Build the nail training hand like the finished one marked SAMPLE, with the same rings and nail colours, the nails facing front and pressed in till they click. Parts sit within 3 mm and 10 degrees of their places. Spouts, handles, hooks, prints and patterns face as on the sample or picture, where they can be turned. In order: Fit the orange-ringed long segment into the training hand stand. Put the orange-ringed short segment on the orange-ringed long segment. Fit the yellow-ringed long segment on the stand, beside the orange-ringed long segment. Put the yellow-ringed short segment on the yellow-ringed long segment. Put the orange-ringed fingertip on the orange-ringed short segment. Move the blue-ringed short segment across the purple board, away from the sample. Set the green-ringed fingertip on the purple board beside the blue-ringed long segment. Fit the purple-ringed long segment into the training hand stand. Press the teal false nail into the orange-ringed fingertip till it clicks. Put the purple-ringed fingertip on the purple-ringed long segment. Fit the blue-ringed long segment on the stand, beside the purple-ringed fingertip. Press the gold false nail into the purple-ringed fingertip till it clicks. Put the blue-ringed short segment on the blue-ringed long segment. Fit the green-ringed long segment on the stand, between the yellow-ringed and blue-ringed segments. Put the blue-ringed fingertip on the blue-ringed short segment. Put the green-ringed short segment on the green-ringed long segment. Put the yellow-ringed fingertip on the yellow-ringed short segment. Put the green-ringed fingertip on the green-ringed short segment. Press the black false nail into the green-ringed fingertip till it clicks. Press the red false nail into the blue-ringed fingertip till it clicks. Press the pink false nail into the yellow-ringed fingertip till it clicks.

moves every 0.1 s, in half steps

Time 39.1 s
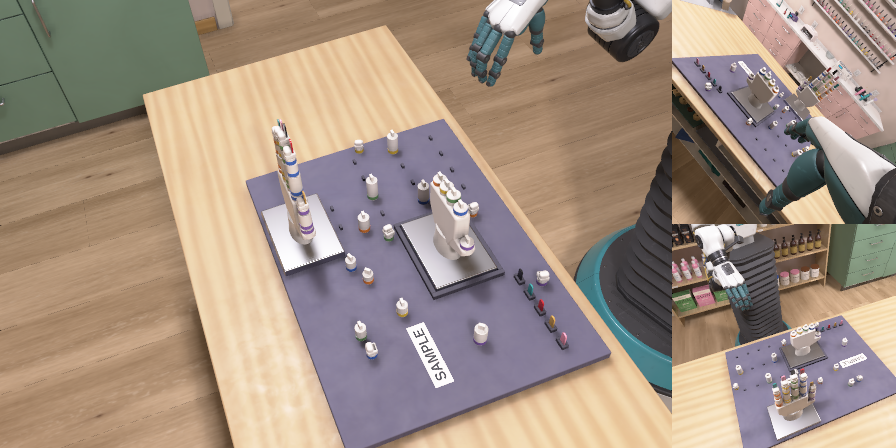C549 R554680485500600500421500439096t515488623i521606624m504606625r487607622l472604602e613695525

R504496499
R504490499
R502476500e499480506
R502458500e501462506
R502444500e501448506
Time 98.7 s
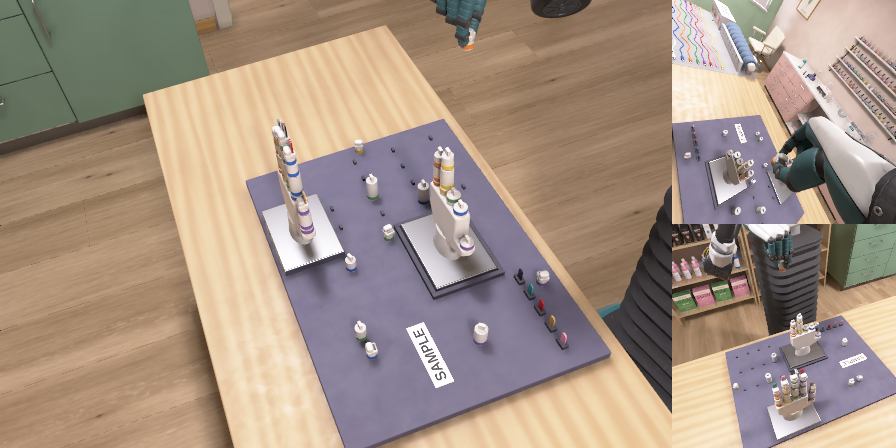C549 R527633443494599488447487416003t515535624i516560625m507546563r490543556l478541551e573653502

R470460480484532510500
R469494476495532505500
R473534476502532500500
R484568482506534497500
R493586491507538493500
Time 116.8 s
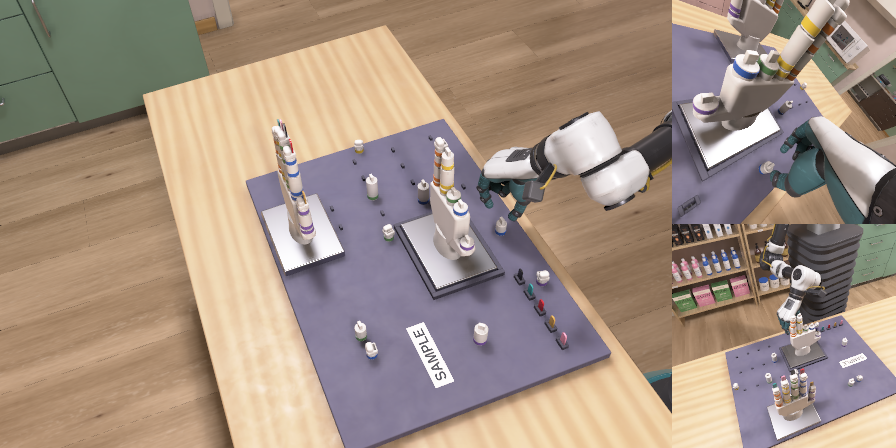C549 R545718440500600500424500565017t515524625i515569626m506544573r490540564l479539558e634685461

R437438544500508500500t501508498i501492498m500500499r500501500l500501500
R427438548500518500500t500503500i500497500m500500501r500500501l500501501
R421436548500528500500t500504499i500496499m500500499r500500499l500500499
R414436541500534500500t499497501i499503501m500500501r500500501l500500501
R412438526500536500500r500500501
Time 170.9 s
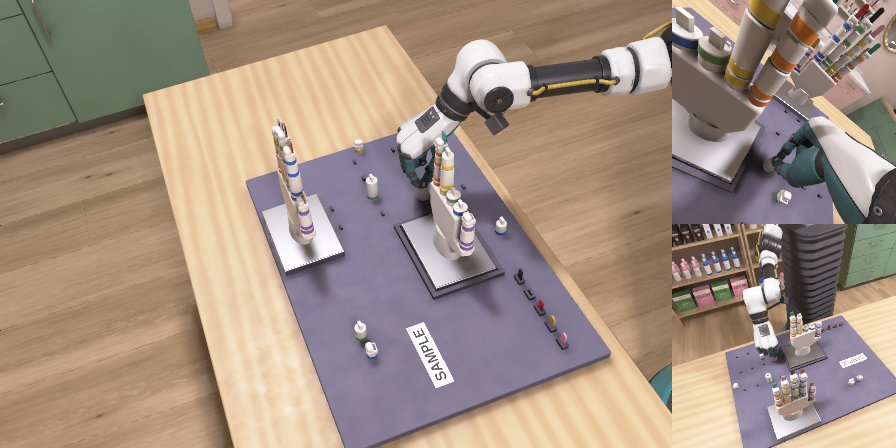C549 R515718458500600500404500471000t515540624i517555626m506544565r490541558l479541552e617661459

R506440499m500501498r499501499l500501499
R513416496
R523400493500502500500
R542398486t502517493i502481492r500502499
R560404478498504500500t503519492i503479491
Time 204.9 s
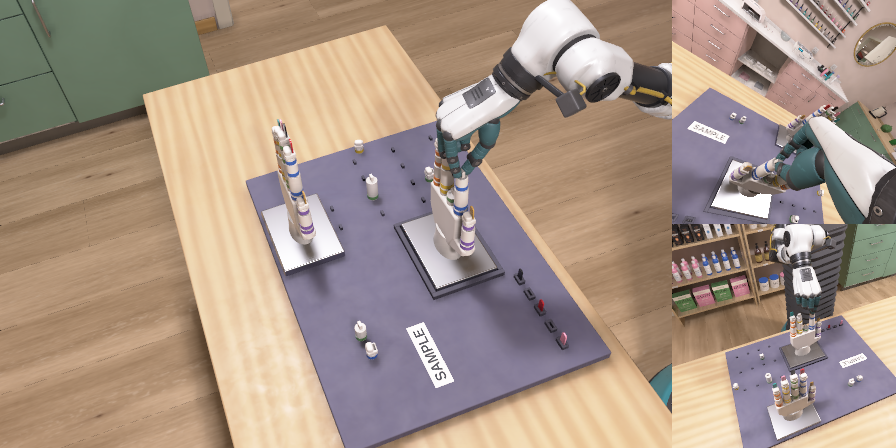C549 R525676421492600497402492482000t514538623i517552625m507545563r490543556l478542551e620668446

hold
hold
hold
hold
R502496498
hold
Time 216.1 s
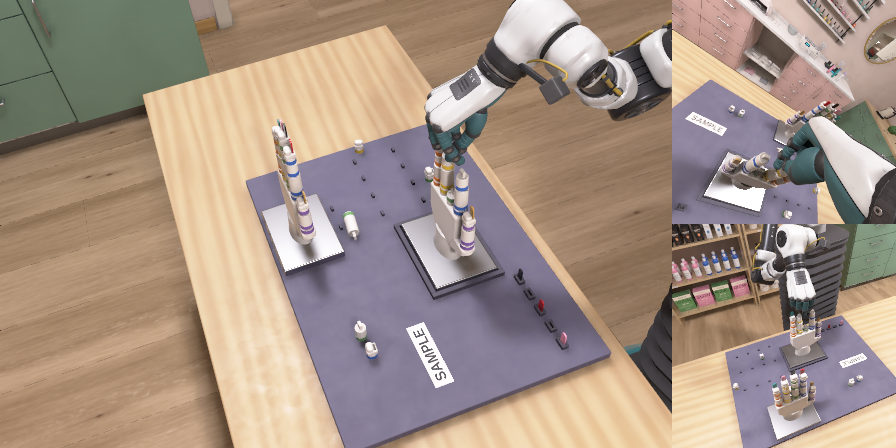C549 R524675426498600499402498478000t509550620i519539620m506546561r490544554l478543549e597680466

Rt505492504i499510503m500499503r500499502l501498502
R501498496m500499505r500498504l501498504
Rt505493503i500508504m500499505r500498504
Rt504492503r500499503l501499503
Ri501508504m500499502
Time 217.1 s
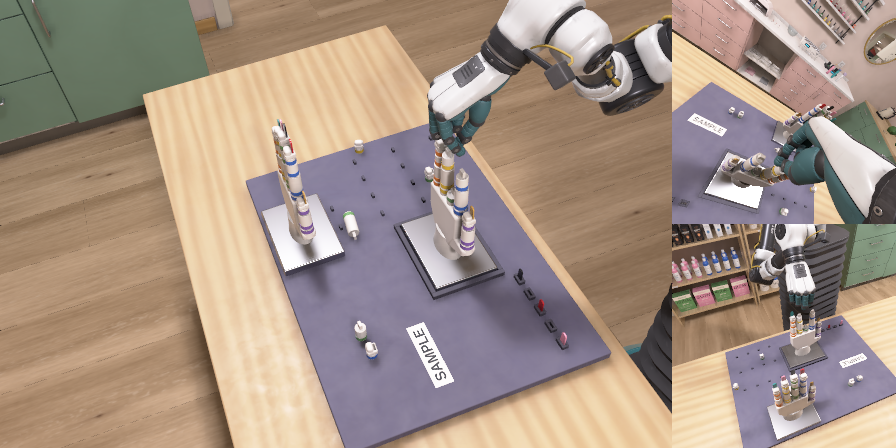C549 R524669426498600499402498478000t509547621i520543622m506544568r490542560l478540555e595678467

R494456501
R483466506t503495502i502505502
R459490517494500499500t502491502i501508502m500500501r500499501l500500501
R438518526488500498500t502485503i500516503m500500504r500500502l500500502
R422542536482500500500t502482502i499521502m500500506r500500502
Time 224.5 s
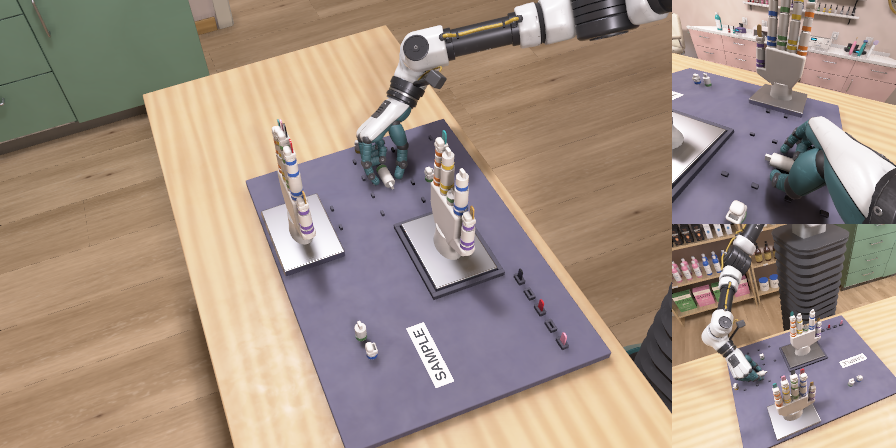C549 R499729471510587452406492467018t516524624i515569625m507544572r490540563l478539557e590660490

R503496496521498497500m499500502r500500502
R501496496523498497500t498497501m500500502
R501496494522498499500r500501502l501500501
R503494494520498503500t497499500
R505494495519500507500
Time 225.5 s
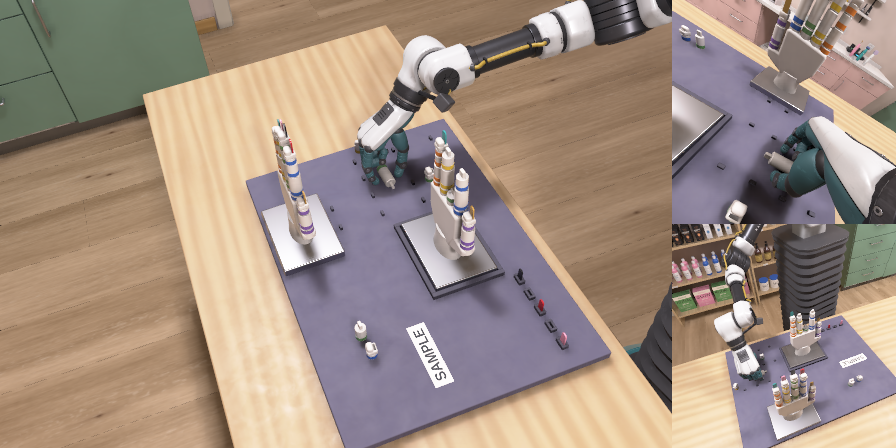C549 R499729471506599485407500465017t515524625i515569625m507543574r490540566l479539559e597664493

R503496494519500507500
R505496495519500509500
R505496495519500507500
R503498494519500507500
R501496494519500507500
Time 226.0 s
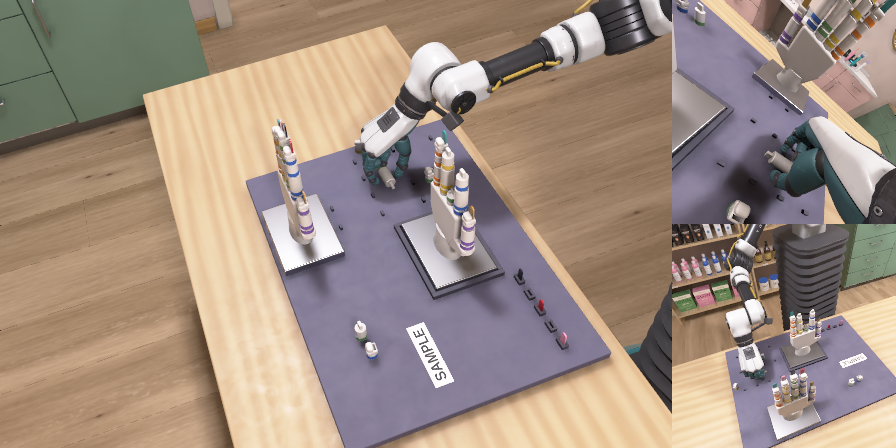C549 R499728471499600502406500465017t515524625i515569625m507543574r490540566l479539559e600668491

R503498492517500506500
R503496494517500508500
R505498495519500509500
R505498495519500507500
R503498494519500507500
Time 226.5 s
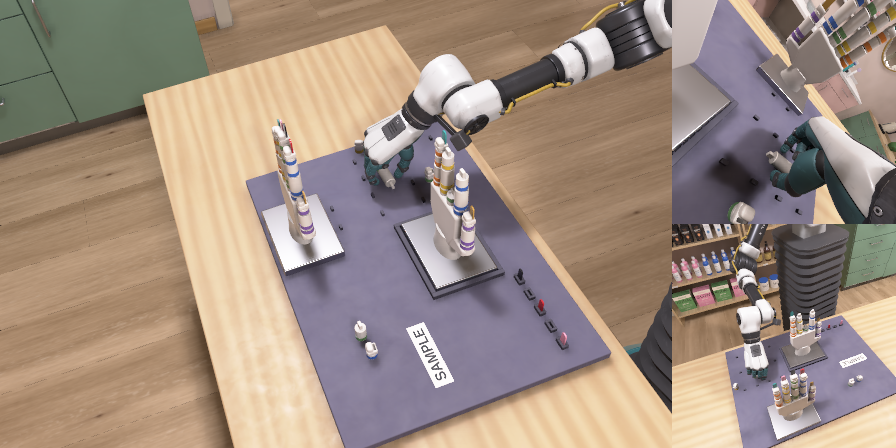C549 R499729471493598518406500465017t515525625i515569625m507543574r490540566l479539559e603673487

R501498496519500507500
R503498494519500507500
R503498494519500507500
R503498494519500509500
R503500496519500509500
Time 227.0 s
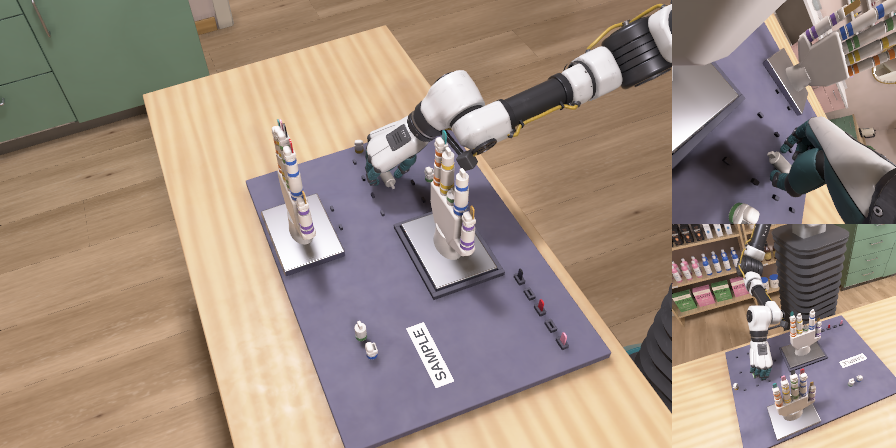C549 R499729470487593534406500465017t515525625i515569625m507543574r490540566l479539559e606678481

R503500496519500507500
R503498494519500507500
R503498494519500507500
R503498496519500507500
R503500496519500507500
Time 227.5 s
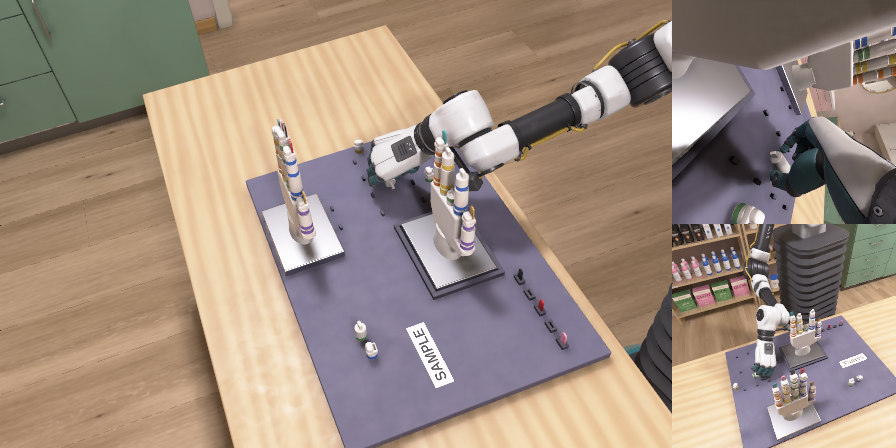C549 R499729470482585550406500465017t515525625i515569625m507543574r490540566l479539559e608682475

R503498496515500506500
hold
hold
hold
hold
R502496500500498500500
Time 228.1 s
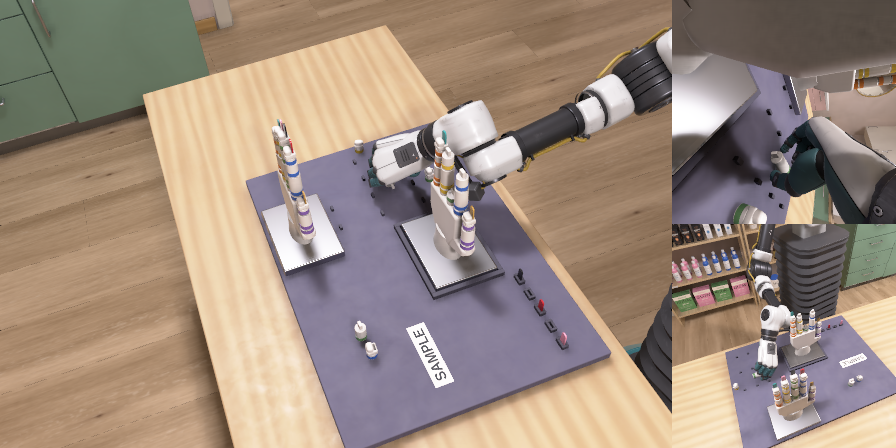C549 R499729470480581555406500465017t515525625i515569625m507543574r490540566l479539559e609683472

Rt500505500i500496500
R502496500500498502500
Rt500505500i500496500
R502496498t500505500i500496500
Rt500505500i500496500
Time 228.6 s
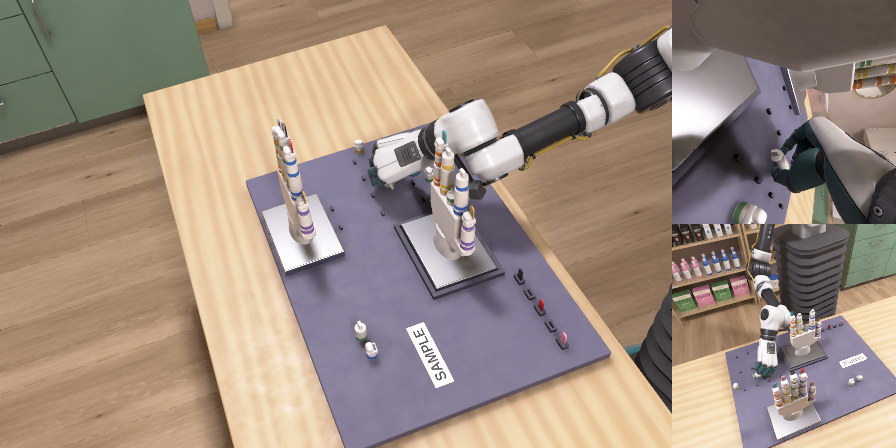C549 R500729470478581555407499464008t515531625i516564625m507543574r490540566l479539559e609683473

Rt500505500i500496500
Rt500503499i500497499
Rt501508497i501492497m500500498r500500498l500501499
Rt501513495i502487496m500500497r500500497l501500497
Rt501514495i502487496m500500497l501500497
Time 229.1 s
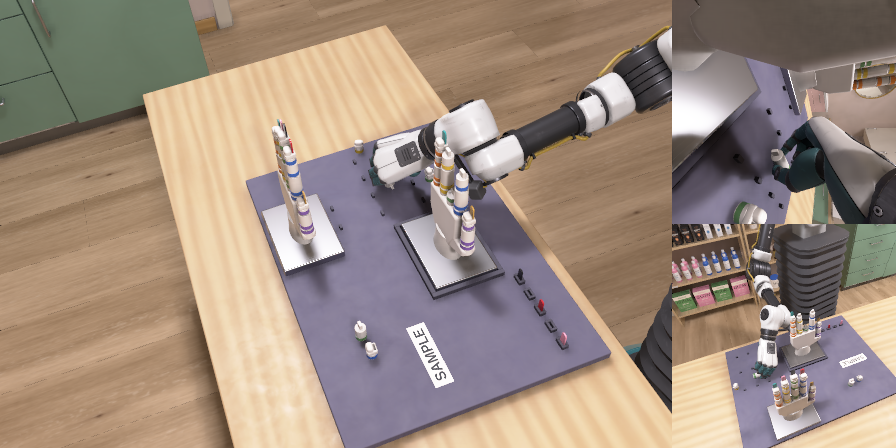C549 R500729470478581555407500464005t515533624i516563625m507544572r490540564l479539557e609683473

Rm500500497r500500497l501500497
Rm500500497r500500497
Rm500500497r500500497l500500498
Ri502487496m500500497r500500497l500500498
hold
Rm500500497r500501497l500501498
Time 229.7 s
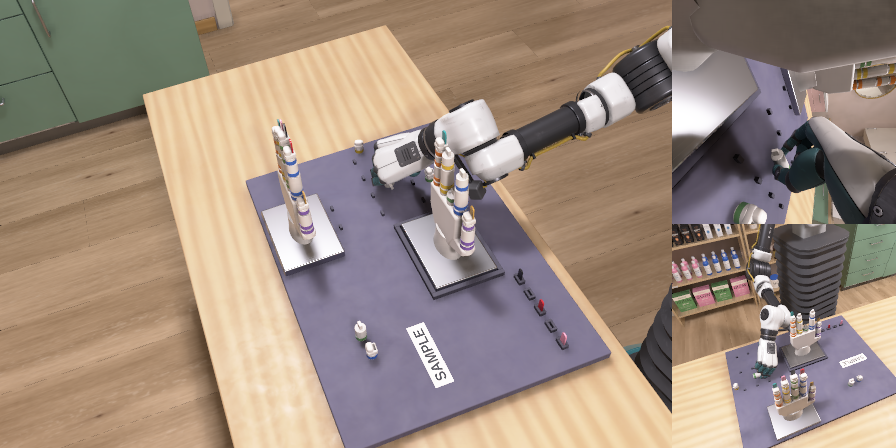C549 R500729470478581555407499464005t515533624i516563625m507544567r490540559l479539554e609683473

R502484500498500500500
R502464500496502497500t501513496m500500497l500501498
R502452500487504494500m500501498r499501498
R502456500475506490500
R501464504467508487500
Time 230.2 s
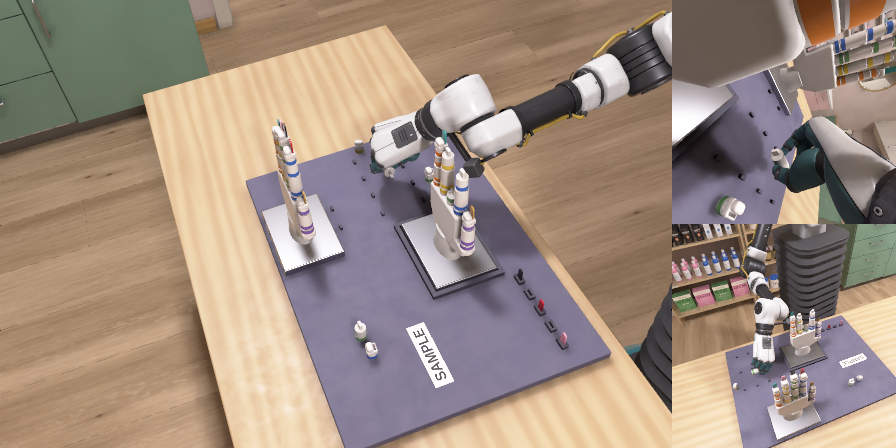C549 R500721470484588545406499467006t515533624i516563625m507545563r490542556l478541551e607679480

R503470505463508487500r500502499l500501499
R506472503463508489500
R508474503463508489500
R510476503463508489500
R514478504463510489500
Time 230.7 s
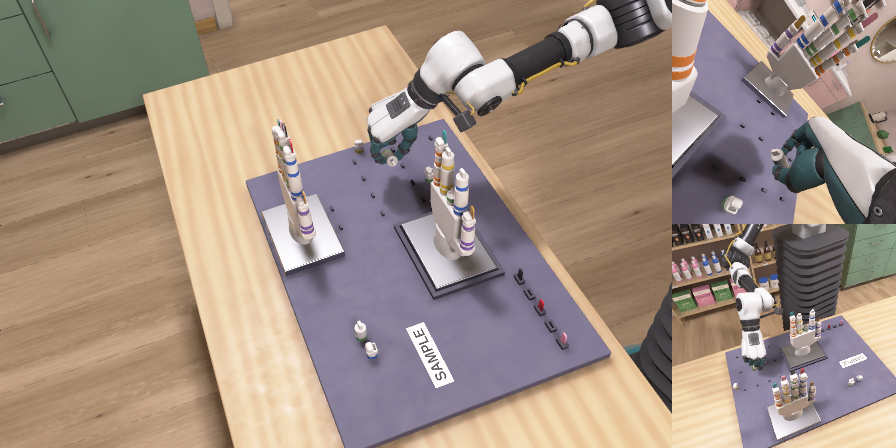C549 R502715471496599514403500474006t515533624i516563625m507545563r490543556l478542550e604667495

R518484504461510489500
R520490505461508491500
R522496503461508493500
R522500503463508493500
R520502501463510493500
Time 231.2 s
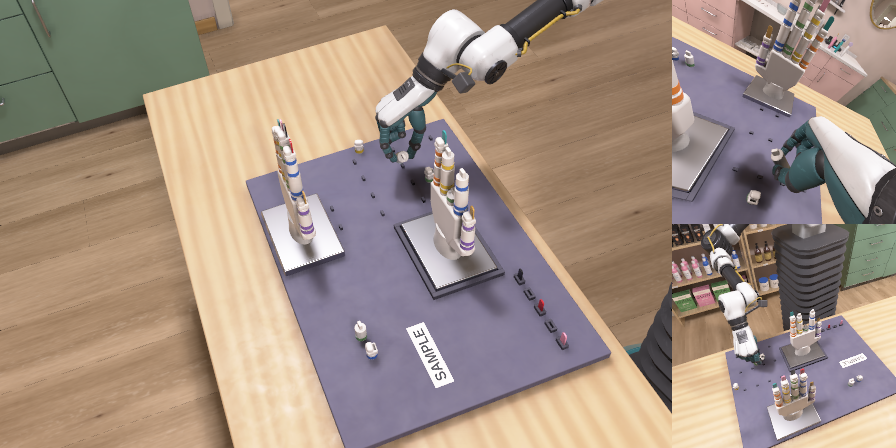C549 R507715471503598480402499482006t515533624i516563625m507545563r490543556l478542550e604649509

R518506499463510493500
R515508492461508493500
R506510489460508495500
R498510486462508495500
R494508485462510495500
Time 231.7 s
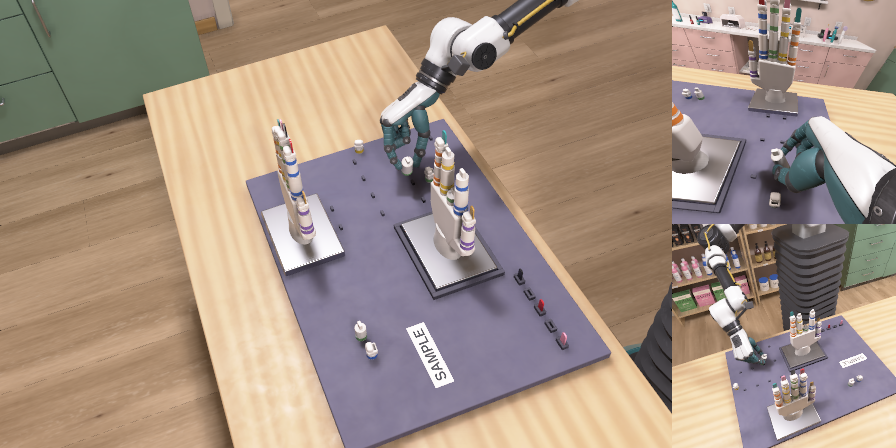C549 R508717468505585448401500490006t515533624i516563625m507545563r490543556l478542550e604645511

R490506484462510497500
R488506484462508497500
R488506484462508497500
R488508482464508499500
R488514484472506500500
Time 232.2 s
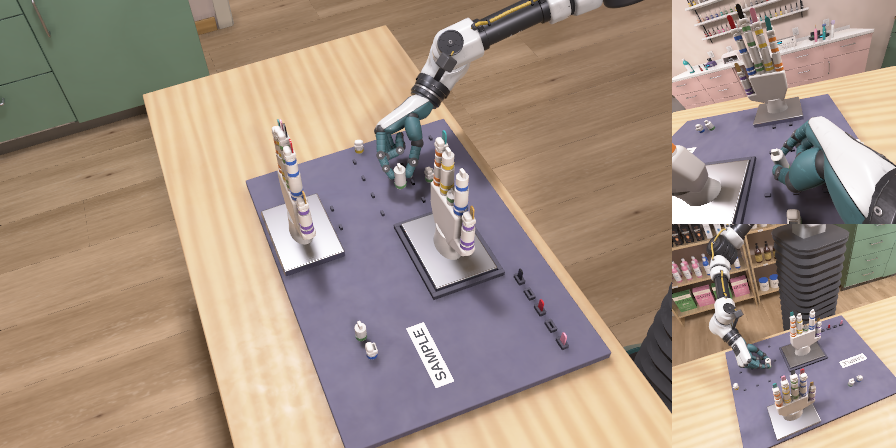C549 R505719463502563423400500497006t515533624i516563625m507545563r490543556l478542550e601654505

R490520484484504500500
R495518489494502499500
R501510494498500500500
hold
hold
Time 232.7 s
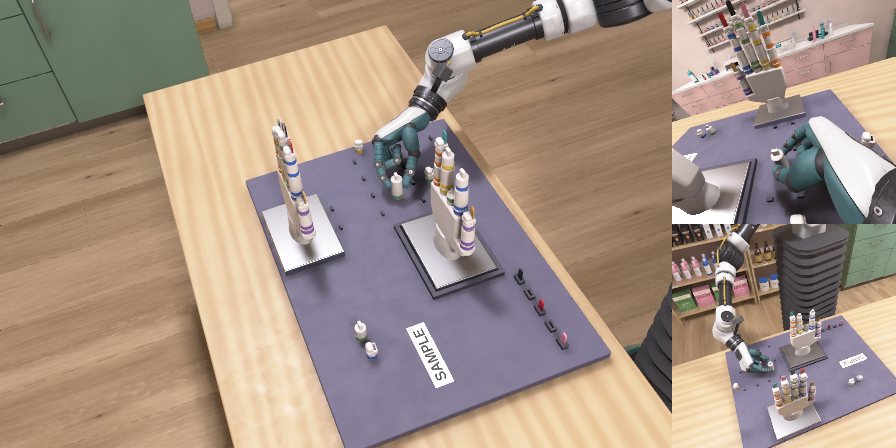C549 R504723462501559419400500498006t515533624i516563625m507545563r490543556l478542550e599659499

hold
R503498496502500502500
R503502496501500504500
R505506497501500504500
R503506496
R503506496
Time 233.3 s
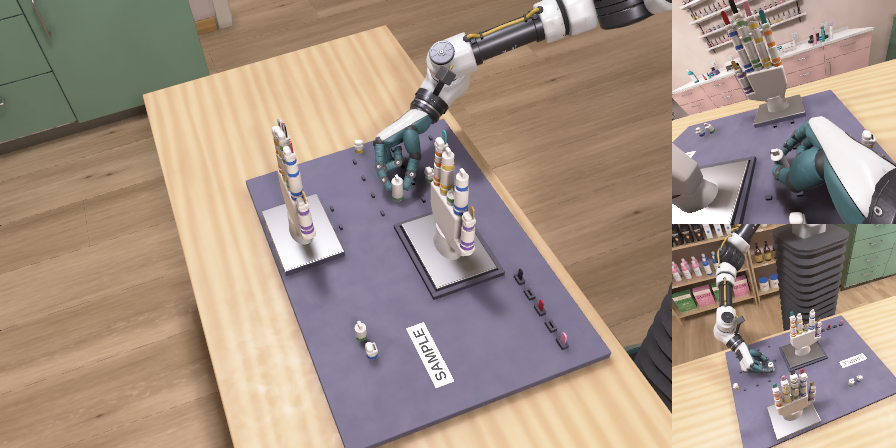C549 R504725462500560420400497498006t515533624i516563625m507545563r490543556l478542550e600660498

R503504496
R502496498
hold
hold
hold
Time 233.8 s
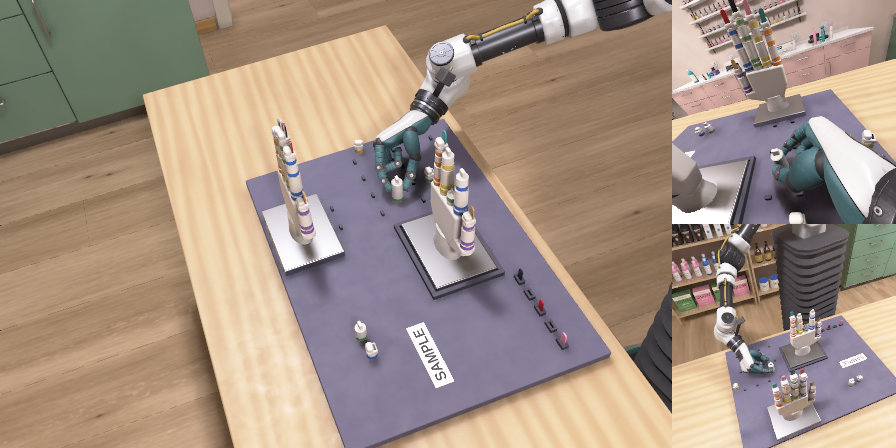C549 R504725461500560420400497498006t515533624i516563625m507545563r490543556l478542550e599660498

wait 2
Rt501512497
Rt500506498i501494498
Rt500499500i500501500
Rt500498500i500502500
Rt500496500i500504500
Rt500492500i500506500m500499503r500498502l500499502
Rm500499507r500499504l501498505
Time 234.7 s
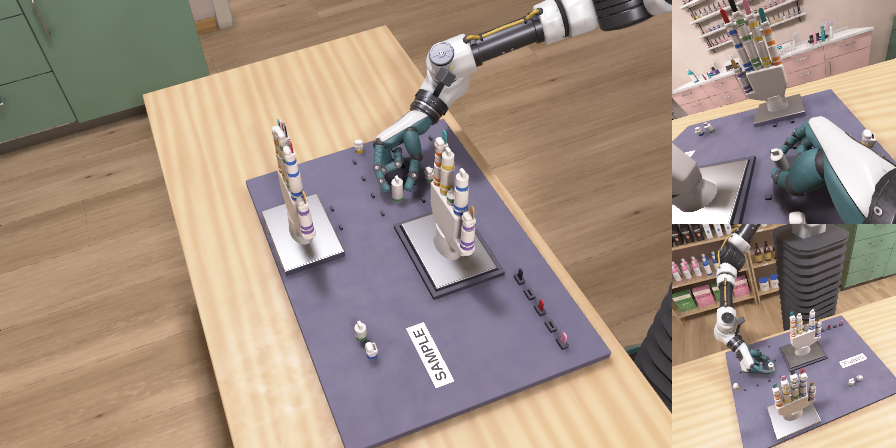C549 R504725462500560420400497498015t515527624i516569625m507544565r490542557l478541551e599660498

Ri500502500m500498507r500498507l500499504
Rm499500506l501499506
Rm499500504r500500504
Rr500500502l501499504
Rm500500502r500500502l500500502
Rl500500501
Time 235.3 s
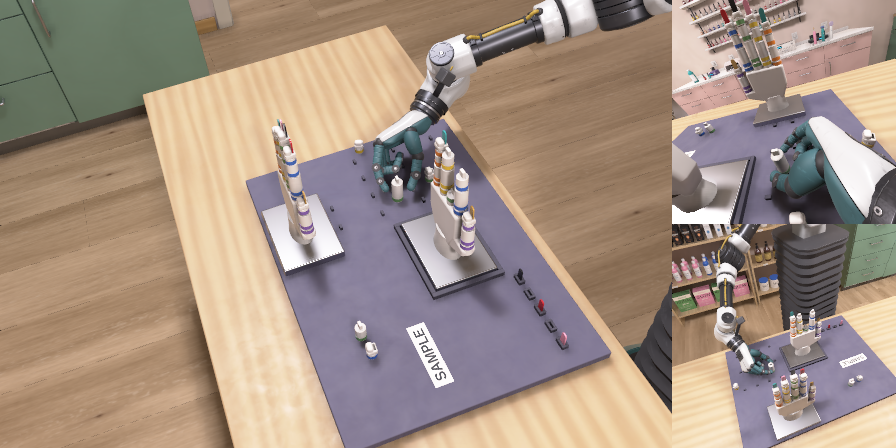C549 R504725461500560420400497498018t515524624i516570625m506543573r490541565l479539559e599660498

Rr500500502
R502490498r500499501
R502468498
R500446498502500500500
R500432498508498501500
R501430496516494500500t500504500i500496500
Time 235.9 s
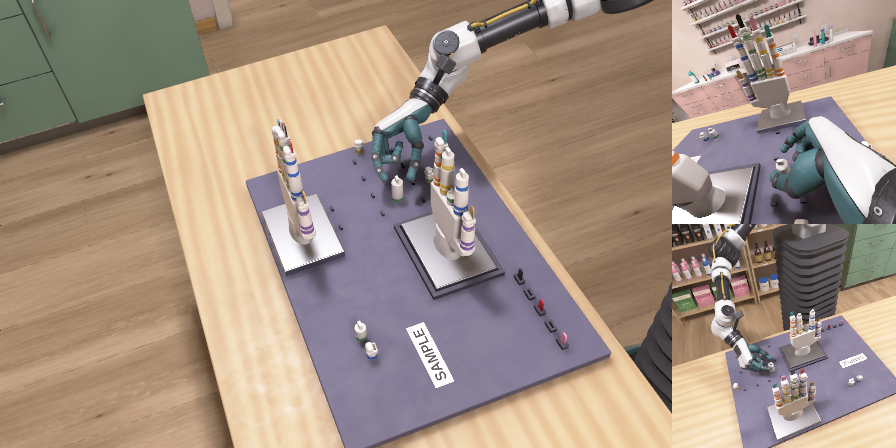C549 R504716462500562421400497498018t515524624i516570625m506543574r490540566l479539559e601654504

R501446494526490500500
R499464492532488500500t500504500
R499474492536488503500t500504500i500496500
R499476492536488503500
R499480492536488503500i500498500
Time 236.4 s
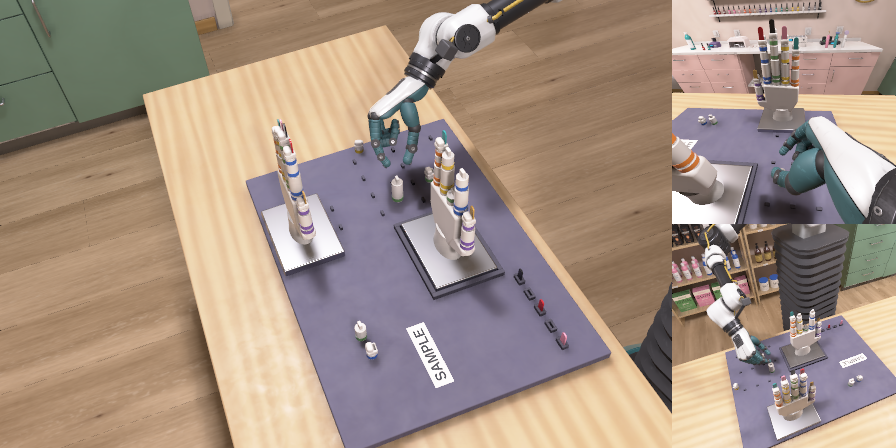C549 R504708461506581442401498487009t515529624i516564625m506543574r490540566l479539559e600644509

R499482490538488505500t500506498i500494498m500500499r500500498l500500499
R499494490537488507500t500501500i500498500m500501500r500501500l501500500
R501506492537488507500t500506499i500494499m500500499r500500499l500500499
R501512492535488507500t500509497i501491497m500500497r500500497l501500497
R501512492535486509500t500501500i500499500m500500501r500500501l500500501
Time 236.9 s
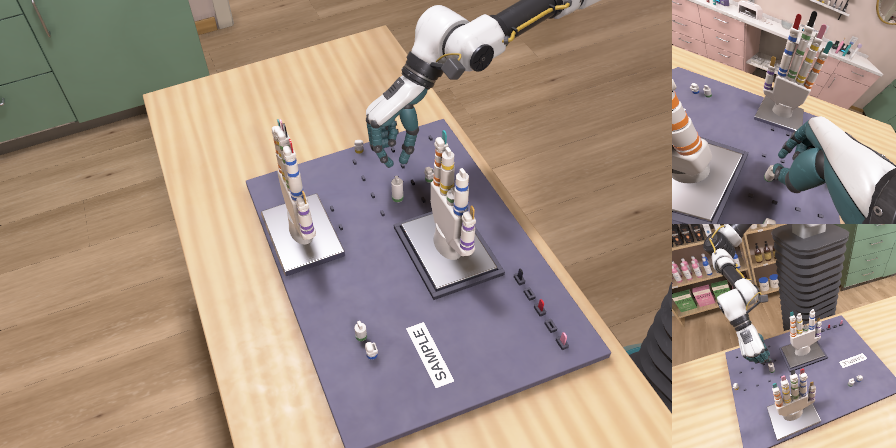C549 R503708461506596471403499476000t516536623i516557624m506543572r490540564l479539558e600652505

R501514492535486509500t499495502i499506502
R503514492535488509500r500500502l500500502
R503514494529492508500r500500501
R503514496521494507500t500498500
R503508496512496504500
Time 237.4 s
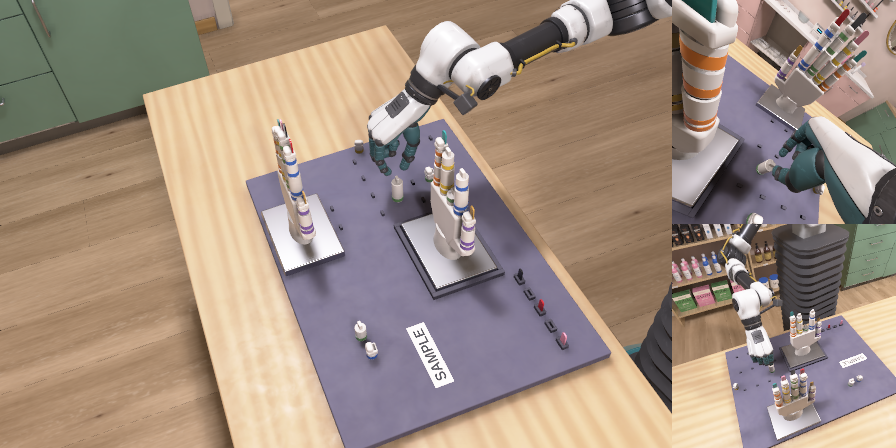C549 R503713460500600499406500467007t515531624i515562626m506544574r490540566l479539560e602664496

R502502498
hold
hold
R502498498
R502504498500506502500
R500512498500512502500
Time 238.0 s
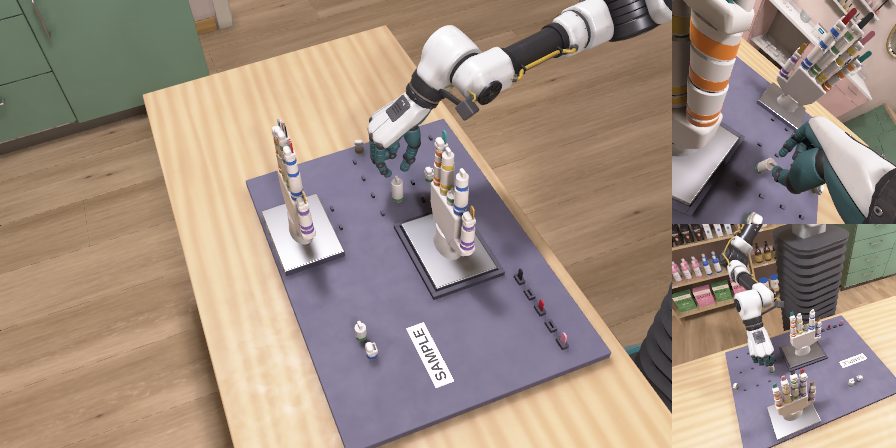C549 R503714461500600500405500468007t515531624i515562626m506544574r490540566l479539560e602664496

R502516498
R500514498
R500510498
R500506498
hold
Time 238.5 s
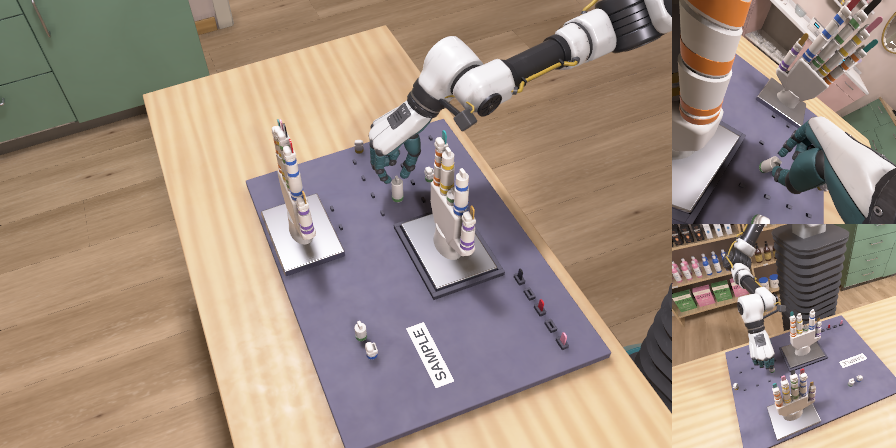C549 R503718461500600500404500471007t515531624i515562626m506544574r490540566l479539560e603668493

R502498498
Rt500505500i500495500
hold
Ri501494500
Rt501504500i501494500
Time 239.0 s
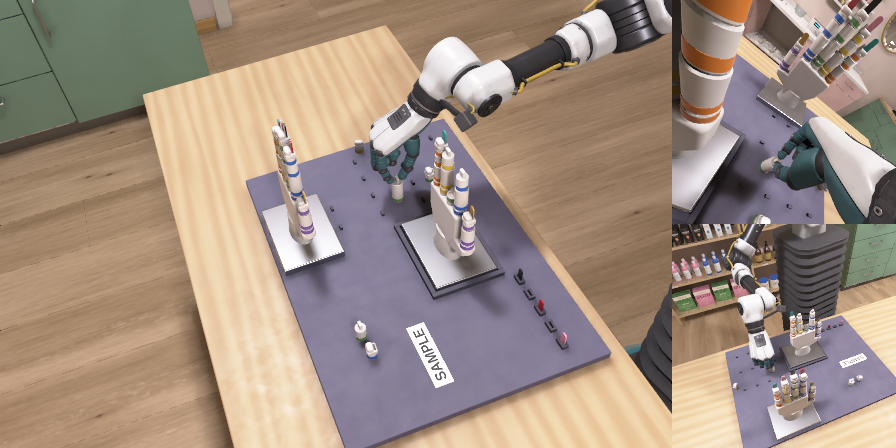C549 R503718461500600500404500471000t515536624i516557626m506544574r490540566l479539560e603668493

Rt500504500i501494500
Rt500504500i500495499
Rt501504499i501494498
Rt502513495i503485494m500500498r500500498l500500498
Rt503522490i505477489m500500497r500500497
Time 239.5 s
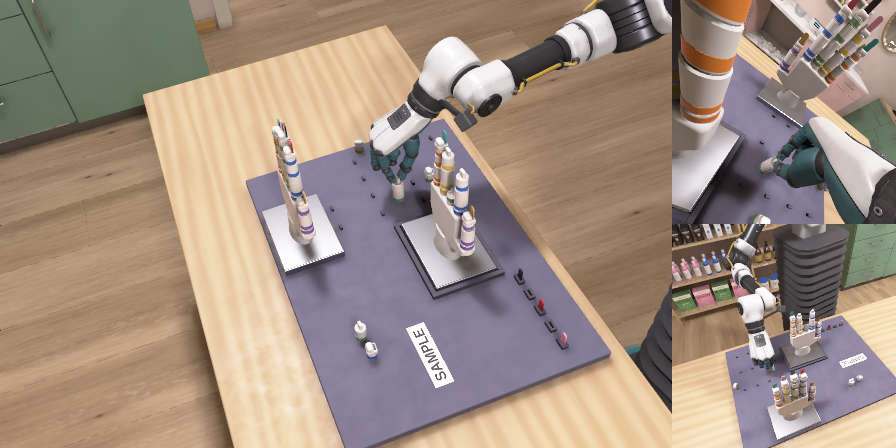C549 R503718461500600500404500471000t515538624i517553626m506544573r490540565l479539559e603668493

Rt503525489i504475488m500500497l501500497
R502494498i504474487m500500497r500500497
R503474496m500500497r500500497l501501497
R501450492t504525489m500500497r500500497
R498432471i504475488m500500497r500500497l500500498
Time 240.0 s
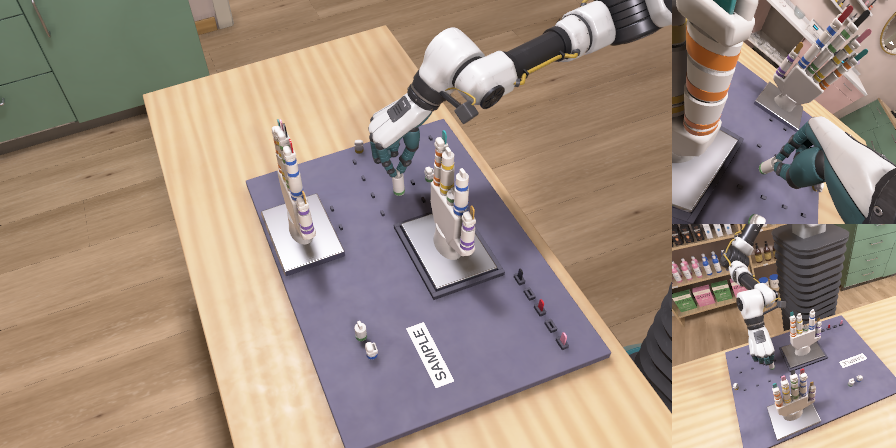C549 R503712460499600500404500471000t514538624i517552626m506544568r490540560l479540555e602665495

R497426445500502500500m500500497r500500497l500500498
R495426421500504500500
R494434408500506502500m500500497r500501498l500501498
R495440402500506502500
R497444403500506502500
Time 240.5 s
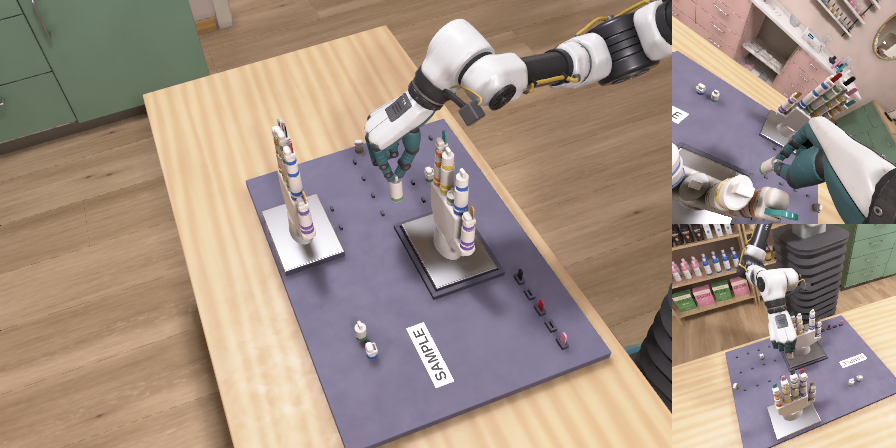C549 R502695439498600500403498476000t514538624i517552626m506544564r491541557l479541552e596673479

R507440406497506504500t505526489m500501498r499501499l500501499
R522436416499508504500
R544436442500508502500
R563442468500506502500r500501499
R577450497500504502500
